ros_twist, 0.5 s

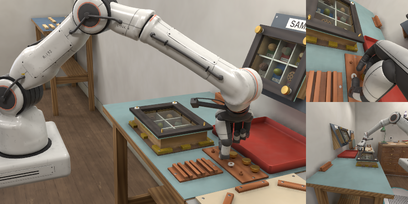R 616 -273 23, 1 -1 -100, 50 87 0, 9, tips 24 45 155, 25 89 157, 9 62 105, -14 57 94, -30 56 85. Base. Camera 14 -1145 555, 37 87 -33, 92 -39 1

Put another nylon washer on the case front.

twist: {linear: {x: 0.001, y: 0.000, z: -0.040}, angular: {x: 0.00, y: 0.00, z: 0.00}}
gripper: {position: 0.009}
thumb: {thumb_x: 0.000, thumb_y: 0.000, thumb_z: 0.000}
index: {index_x: 0.000, index_y: 0.000, index_z: 0.000}
middle: {middle_x: 0.000, middle_y: 0.000, middle_z: 0.000}
ring: {ring_x: 0.000, ring_y: 0.000, ring_z: 0.000}
little: {little_x: 0.000, little_y: 0.000, little_z: 0.000}
cmd_vel: {linear: {x: 0.000, y: 0.000}, angular: {z: 0.000}}
